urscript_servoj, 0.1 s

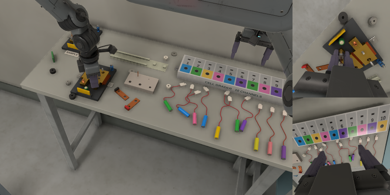R joints -9 2 -14 102 -4 -93 19, 367 -154 185, 0 0 -100, 0 -100 0, 94. L joints 13 62 -81 93 -24 -31 -135, 178 371 46, 0 0 -100, 80 60 0, 18. Torso joints 751. Base. Camera -435 -39 819, 61 20 -77, 33 -94 2
servoj([-0.1543, 0.0361, -0.2528, 1.7860, -0.0699, -1.6276, 0.3250]) # right
rq_move(0) # right
servoj([0.2187, 1.0761, -1.4146, 1.6269, -0.4157, -0.5363, -2.3619]) # left
rq_move(206) # left
set_torso([0.751])
set_base([0.000, 0.000, 0.0000])

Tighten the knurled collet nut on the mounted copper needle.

servoj([0.2177, 1.0761, -1.4133, 1.6269, -0.4159, -0.5364, -2.3582]) # left
rq_move(166) # left
